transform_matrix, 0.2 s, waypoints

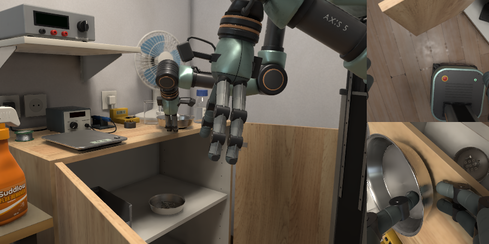R 386 -376 829, -12 -65 -75, 13 74 -66, 20, tips 0 -19 145, 12 18 146, -12 18 146. L 363 268 909, 21 0 -98, 0 -100 0, 126, tips 0 75 145, 12 -74 147, -12 -74 147. Camera 448 708 1005, -9 -98 -16, -100 9 1
right matrix: -0.984 0.133 -0.120 0.386 0.179 0.741 -0.648 -0.376 0.003 -0.659 -0.752 0.829; gripper: 0.020; thumb: 0.000 -0.019 0.145; index: 0.012 0.018 0.146; middle: -0.012 0.018 0.146
left matrix: 0.978 0.001 0.210 0.363 0.001 -1.000 -0.002 0.268 0.210 0.002 -0.978 0.909; gripper: 0.126; thumb: 0.000 0.075 0.145; index: 0.012 -0.074 0.147; middle: -0.012 -0.074 0.147

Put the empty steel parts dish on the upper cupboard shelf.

right gripper: 0.014; thumb: 0.000 -0.014 0.145; index: 0.012 0.014 0.146; middle: -0.012 0.013 0.146
left matrix: 0.978 0.001 0.211 0.363 0.001 -1.000 -0.001 0.269 0.211 0.001 -0.978 0.909
